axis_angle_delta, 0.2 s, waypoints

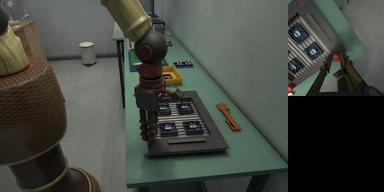R 403 -480 70, 0 0 -100, -87 -50 0, 27. Camera 164 -875 493, 41 75 -52, 87 -49 -3

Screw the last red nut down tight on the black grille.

position: 0.2 -0.1 -0.5; gripper: 2.3
